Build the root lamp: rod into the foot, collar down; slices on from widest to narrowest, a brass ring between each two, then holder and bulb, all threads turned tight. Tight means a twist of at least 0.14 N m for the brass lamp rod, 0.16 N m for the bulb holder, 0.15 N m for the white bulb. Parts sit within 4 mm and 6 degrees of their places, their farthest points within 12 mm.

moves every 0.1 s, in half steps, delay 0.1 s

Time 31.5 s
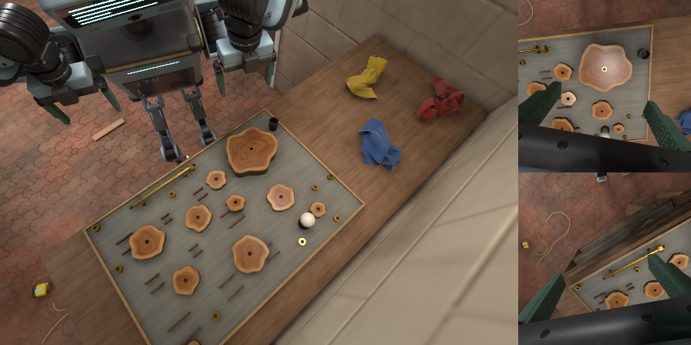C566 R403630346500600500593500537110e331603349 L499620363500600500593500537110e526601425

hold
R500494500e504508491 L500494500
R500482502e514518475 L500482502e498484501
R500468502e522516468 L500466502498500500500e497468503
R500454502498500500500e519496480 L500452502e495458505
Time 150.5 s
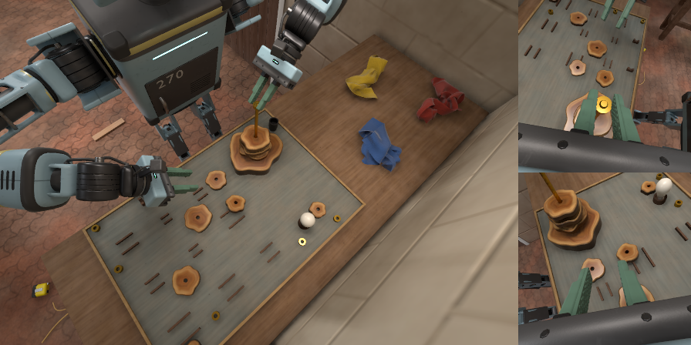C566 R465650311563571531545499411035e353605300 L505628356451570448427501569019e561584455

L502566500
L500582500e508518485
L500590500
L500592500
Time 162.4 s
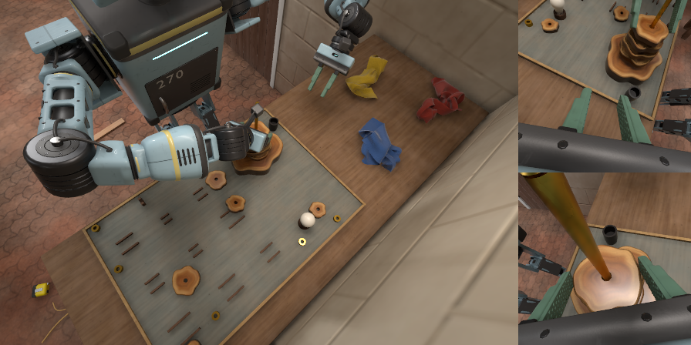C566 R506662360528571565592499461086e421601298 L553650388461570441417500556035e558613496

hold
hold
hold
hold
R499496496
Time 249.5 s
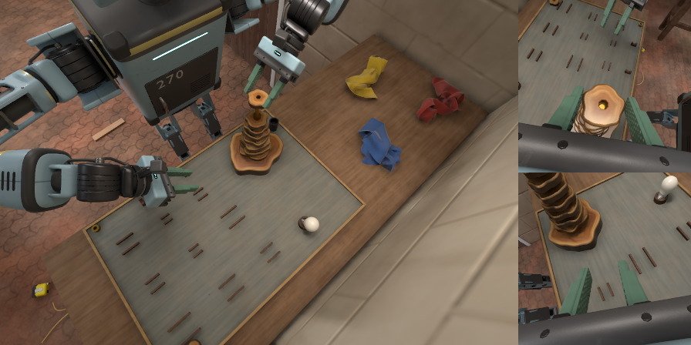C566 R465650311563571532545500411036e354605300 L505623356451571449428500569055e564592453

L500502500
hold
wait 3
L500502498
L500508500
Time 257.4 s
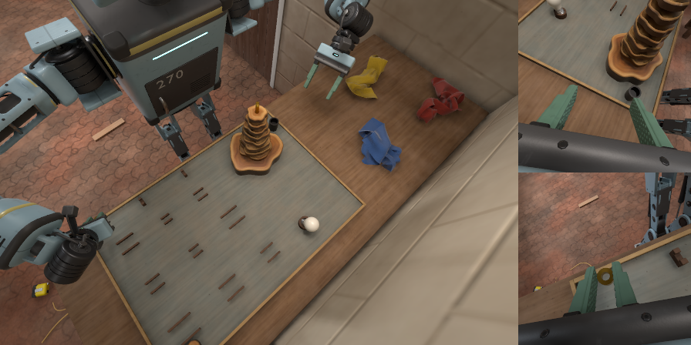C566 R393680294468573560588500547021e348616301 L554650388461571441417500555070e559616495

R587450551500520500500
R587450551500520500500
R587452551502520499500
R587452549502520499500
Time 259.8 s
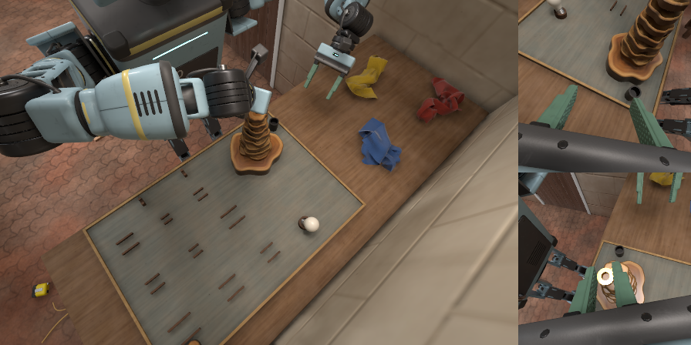C566 R505621358521574564595501469021e416579306 L554650388461571441417500555070e559616495

R507516504
hold
hold
hold
R498502500
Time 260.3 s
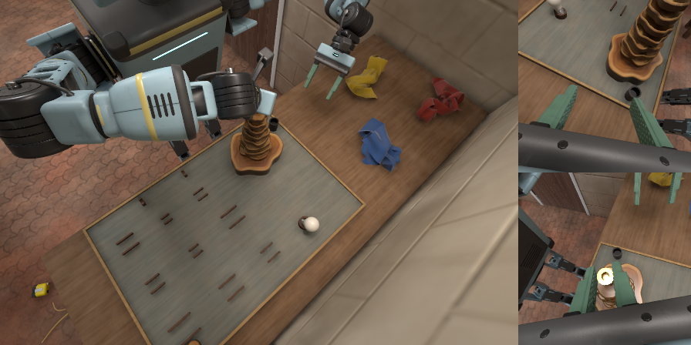C566 R507624359521574564595501468021e420580307 L554650388461571441417500555070e559616495

R498504500
R498508500
R500510502
R500510502
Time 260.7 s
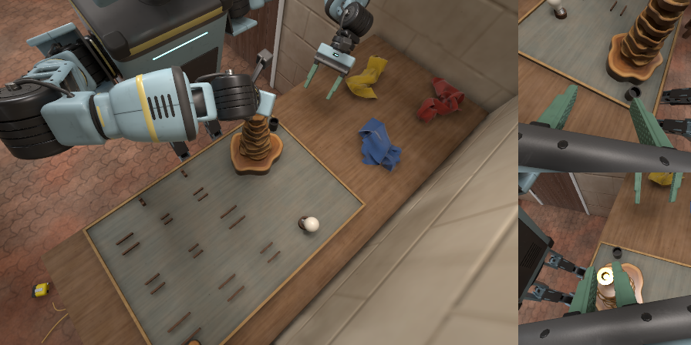C566 R506625359521574564595501468021e419580307 L554650388461571441417500555070e559616495

R500506500
hold
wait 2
R500502502
R500506502
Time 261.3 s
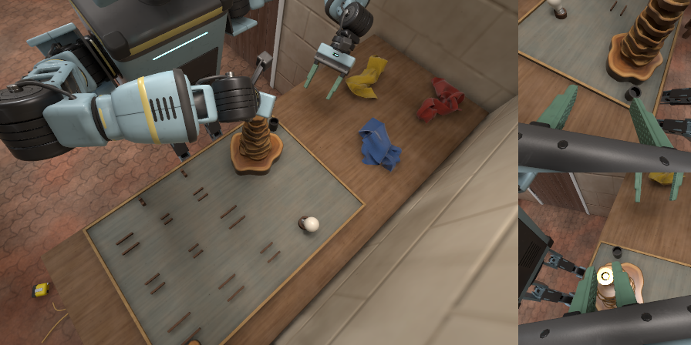C566 R506626359521574564595501468021e420581306 L554650388461571441417500555070e559616495

R500512500
R500516500
R500512500
hold
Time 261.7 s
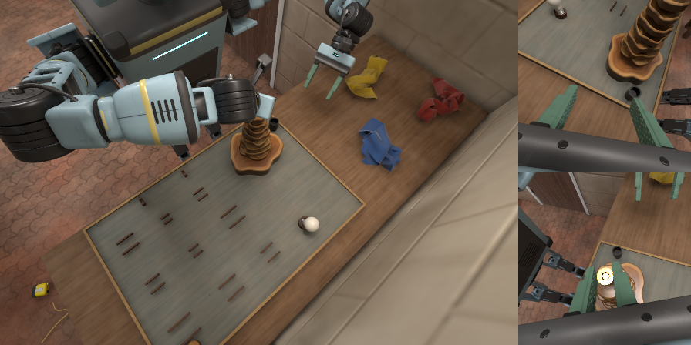C566 R506627359521573565595500468021e420582306 L554650388461571441417500555070e559616495

hold
R500504500e499494504
R500492500e498486508
R500484500e495488505
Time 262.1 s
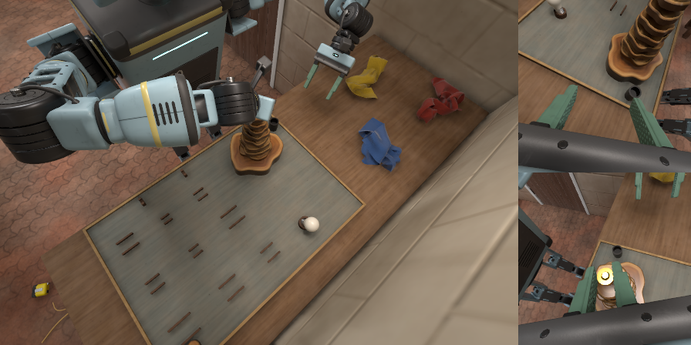C566 R506628359521573565595501468021e420582306 L554650388461571441417500555070e559616495

R500492500
R500498498
R500508498
R500510500
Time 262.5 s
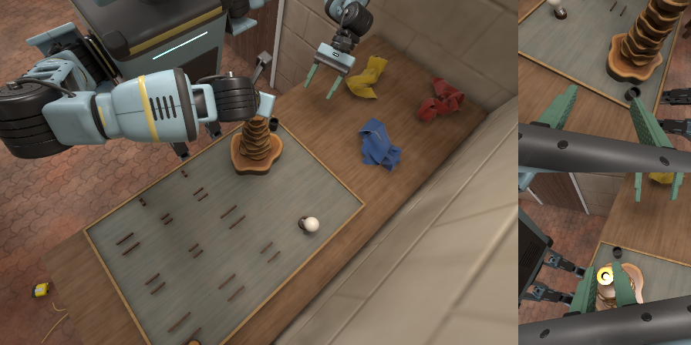C566 R506626359521574564595501468021e420580307 L554650388461571441417500555070e559616495

R500508500
R500506500
R500506500500500500500
hold
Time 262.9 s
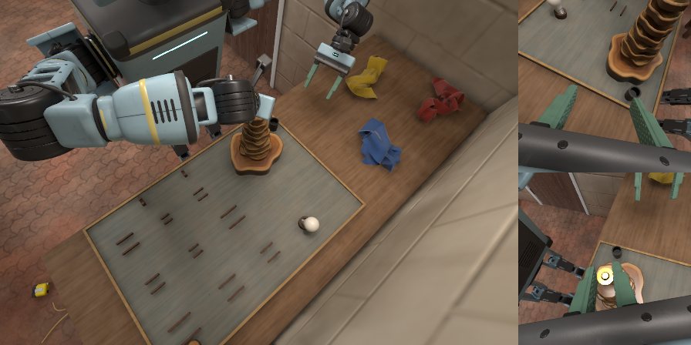C566 R506627359521573565595500468021e420581306 L553650388461571441417500555070e559616495

hold
R500500500
R500496500
R500492502
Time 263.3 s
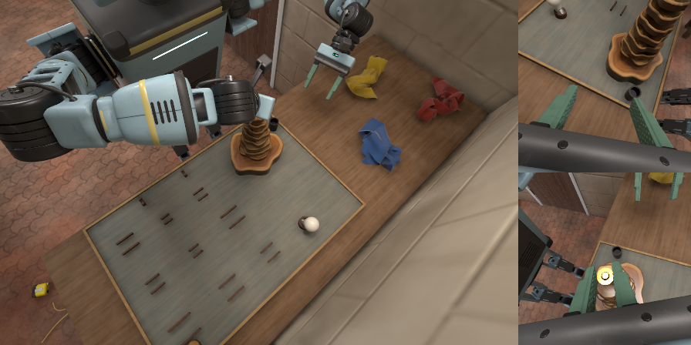C566 R506627359521573565595500468021e419581306 L554650388461571441417500555070e559616495

hold
R500500500
R502506500
R502510500
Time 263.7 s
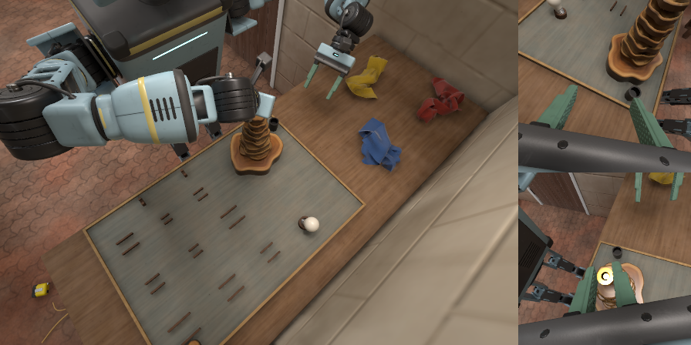C566 R506626359521573565595500468021e419581306 L554650388461571441417500555070e559616495

R500510500
hold
hold
R500500500
R500496500
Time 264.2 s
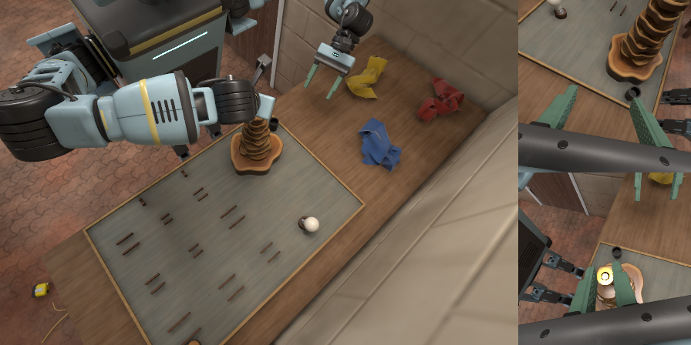C566 R507627359522573565595500468021e420581306 L554650388461571441417500555070e559616495

R500492500 L500500500
R498492500
R498500500
R500508500
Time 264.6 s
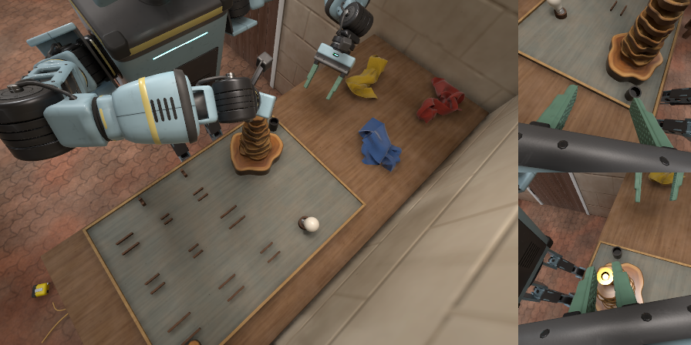C566 R506626359521573565595500468021e420581306 L554650388461571441417500555070e559616495

R500510500
R500508500
hold
hold
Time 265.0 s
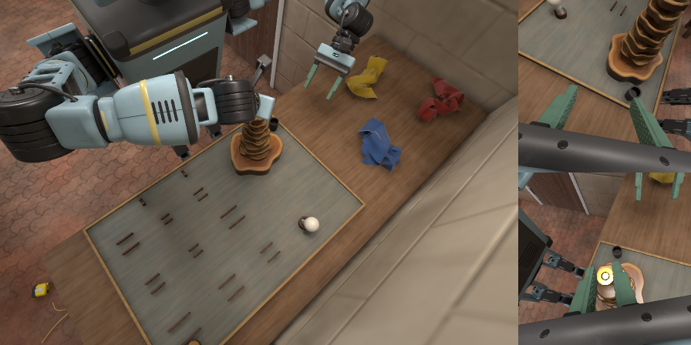C566 R506628359521573565595500468021e420582306 L554650388461571441417500555070e559616495

hold
R500514500
R500528500
R500530498
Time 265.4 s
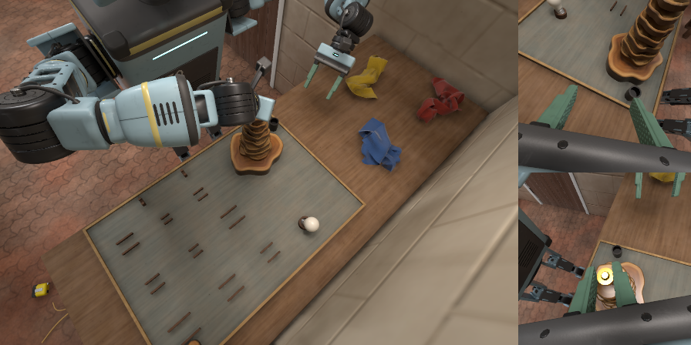C566 R506630359521573565595500468021e420582306 L554650388461571441417500555070e559616496

R500520500
R500510500
R500504500
hold
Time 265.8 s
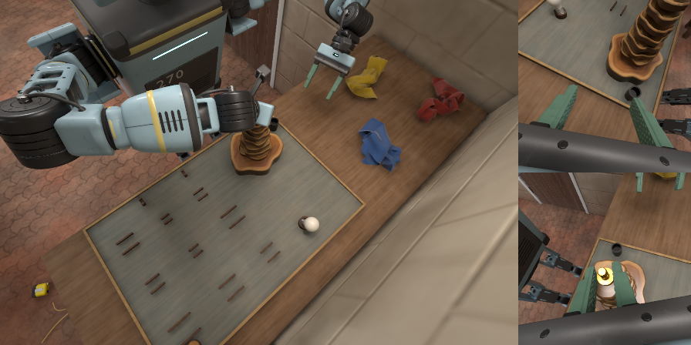C566 R506634359521573565595500468021e420584305 L554650388461571441417500555070e559616495

R500502500
R500502500498500500540
R500502500498500500540
R500502500500500500540
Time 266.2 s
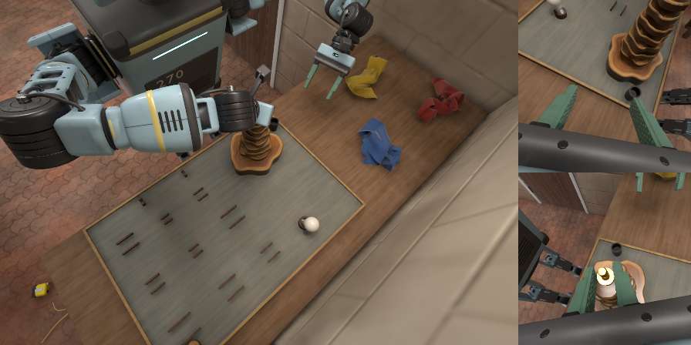C566 R506634359521573564595500468030e420584305 L554650388461571441417500555070e559616495

R500500500500500500540
R500498500500500500536
Re501492504
hold
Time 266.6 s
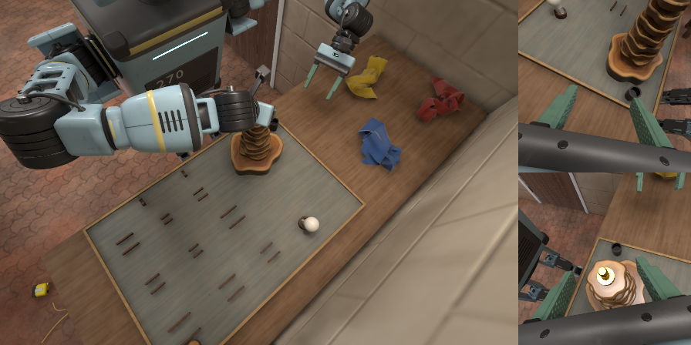C566 R506634359521573565595500468087e420584305 L554650388461571441417500555070e559616495

hold
hold
hold
R499498498
R496482483500502500500
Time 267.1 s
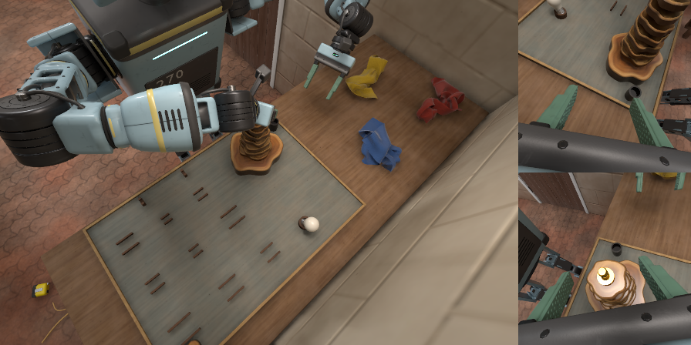C566 R506634359521573565595500468088e420584305 L554650388461571441417500555070e559616495

R490466465500506500500
R483468443502520500500
R478480425502534499500
R475506412502542499500e419498479
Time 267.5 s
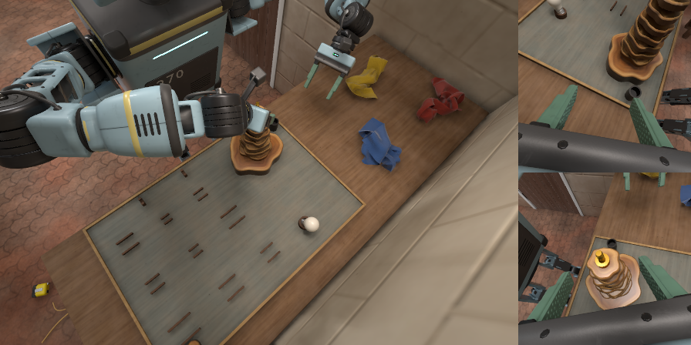C566 R504628350528573562591500458088e414582303 L554650388461571441417500555070e559616496

R475526406505544497500e418504481
R475538406505546497500
R475538404502546499500
R475540404500546498500
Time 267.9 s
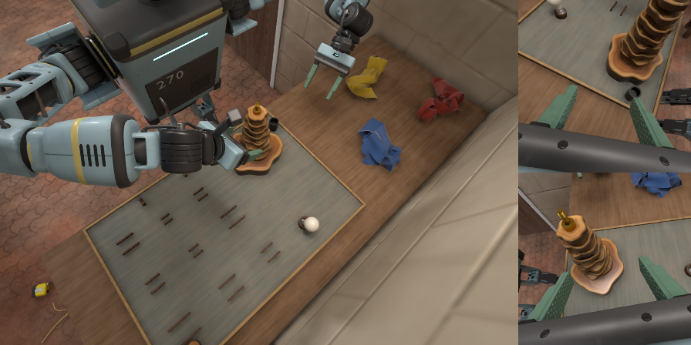C566 R498634329550570551571500430088e396583299 L554650388461571441417500555070e559616495

R475538404501548496500
R474538401501548496500
R472540401501546496500e444528493
R474540401501546496500e451538491
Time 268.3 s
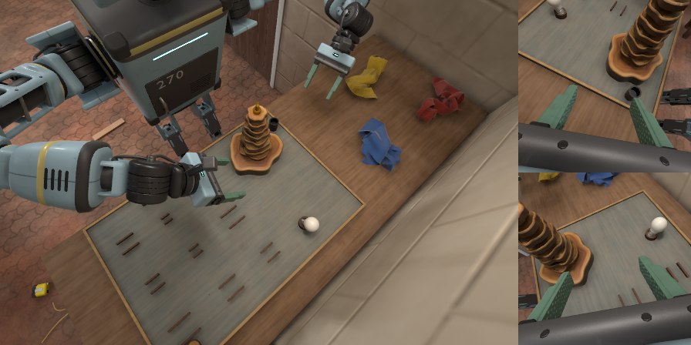C566 R492642307566568530542500409088e382586298 L554650388461571441417500555070e559616495

R474542400503548497500e456534494
R474540400500548498500e464530496
R472540399499548498500e470526497
R472538399499550496500e478520497
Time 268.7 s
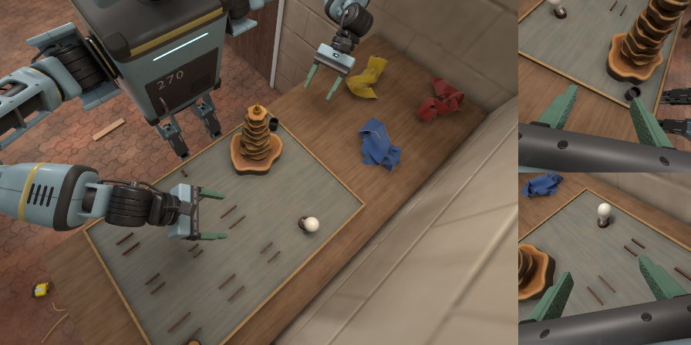C566 R486651285575566505507500400088e372594296 L554650388461571441417500555070e559616495

R472540399499550496500e486520497
R472540399499548496500e491528494 Le500494500
R472538399499548496500e492544492
R471534397497550495500e496550491
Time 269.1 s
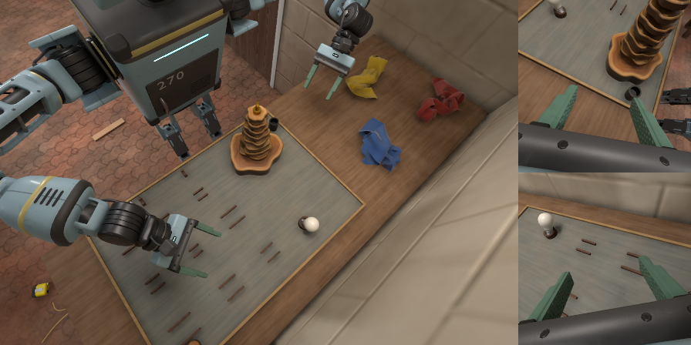C566 R480660263574563477471500404088e369600295 L554650388461571441417500555070e559616495

R469548396499550498500
R471540397497550497500
R470538399497546497500
R470540401499532498500e527526492
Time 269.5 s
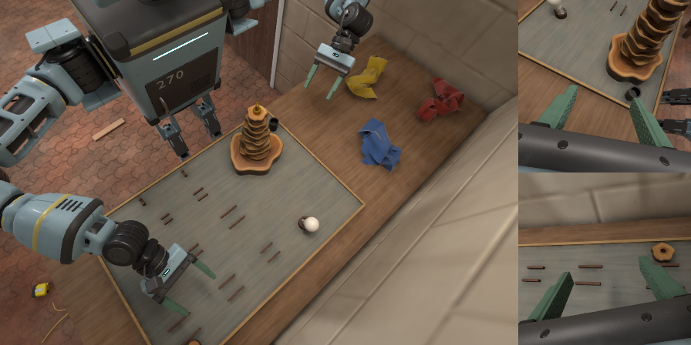C566 R473669241562561451438500421088e370610293 L554650388461571441417500555070e559615495

R473538405498514500500e530512493
R475536414500504500500
R477534423500502500500e530518495
R482522436e524524495
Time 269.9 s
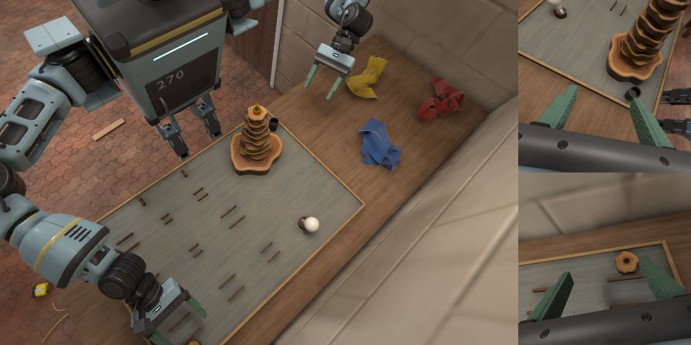C566 R467677221557561445430500428088e376614292 L554650388461571441417500555070e559616495

R486518456e517524496
R493510476e511516498
R500500492
hold
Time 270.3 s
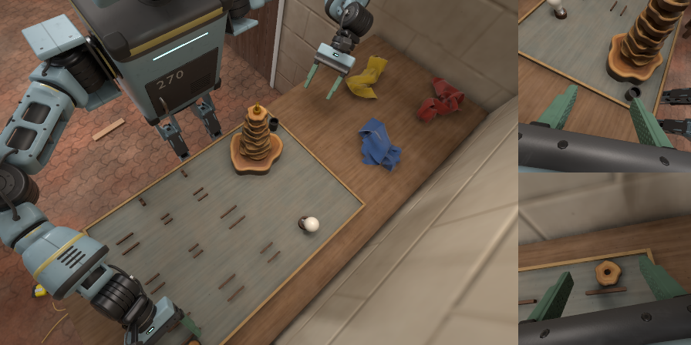C566 R465680212557560444430500429088e380619291 L554650388461571441417500555070e559615496

hold
R511512488500500500470
R522528476
R521546480
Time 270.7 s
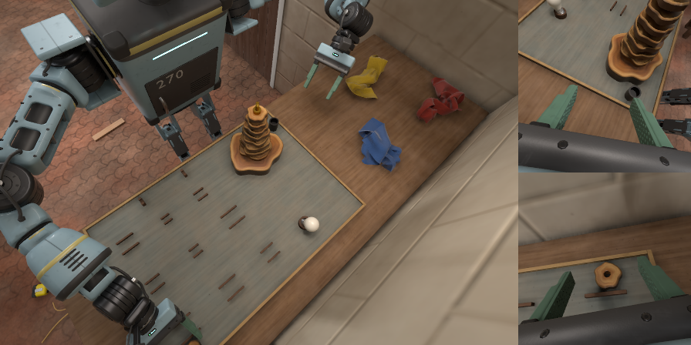C566 R467682211557560444430500429077e382620291 L553650388461571441417500555070e559615495

R511552488
R503544495
R500530498
R500516500
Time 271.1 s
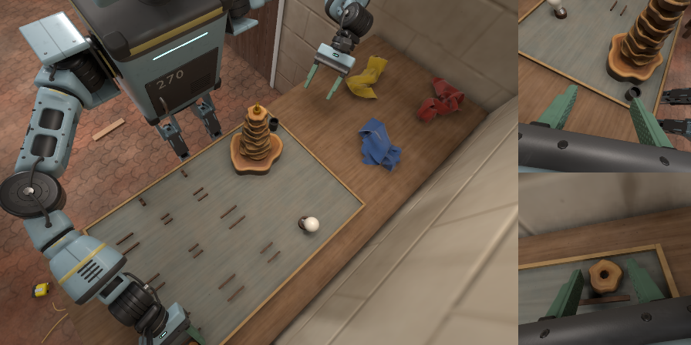C566 R469692208557560444430500429058e389627291 L554650388461571441417500555070e559615495

hold
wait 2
R500498500500500500460
R500500500500500500460
R500500500500500500460
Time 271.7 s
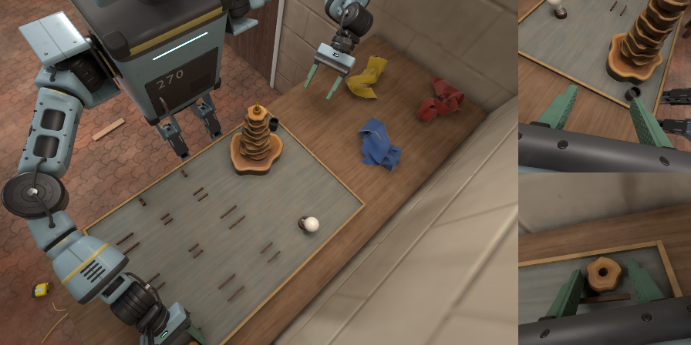C566 R469694208557560444430500429058e390628291 L554650388461571441417500555070e559615496

hold
hold
R500500500500500500460
R500500500500500500490
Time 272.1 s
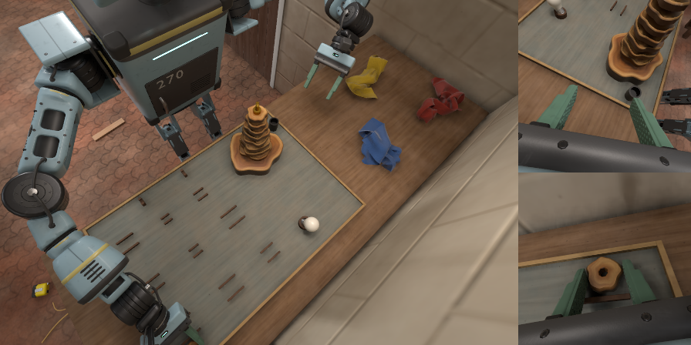C566 R469694208557560444430500429047e390628291 L554650388461571441417500555070e559615496

R500500500500500500490
R500500500500500500490
hold
R500486500
R501462502
R505444524500494500500
R514442557500484500500
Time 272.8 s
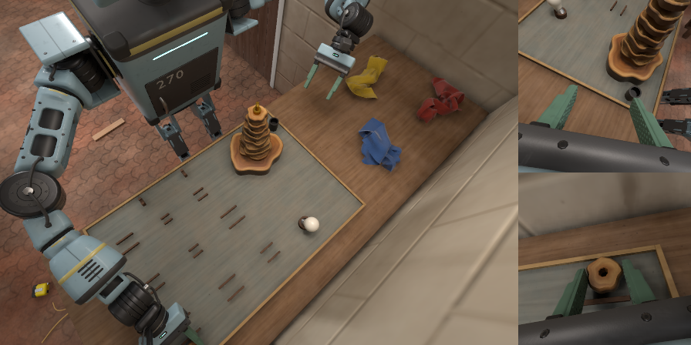C566 R469690208557560444430500429046e389626291 L554650388461571441417500555070e559615495

R520448581500476500500e450454503
R523452594502472500500
R526454599502472500500
R528454601500472500500
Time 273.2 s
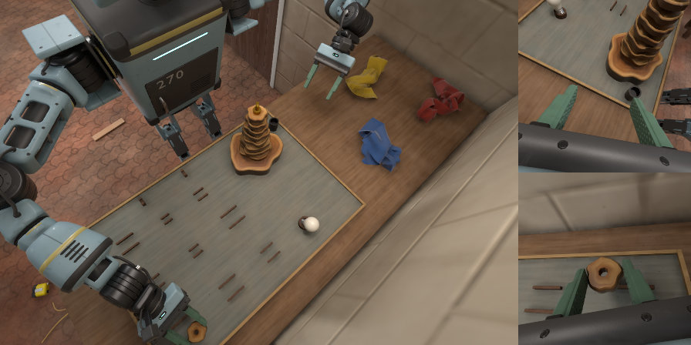C566 R473678224565560454442500419046e378616291 L554650388461571441417500555070e559615495

R526454600500472500500
R526454600500472500500e473476508
R526454600500472500500e480476508
R526454599502472500500e484478507
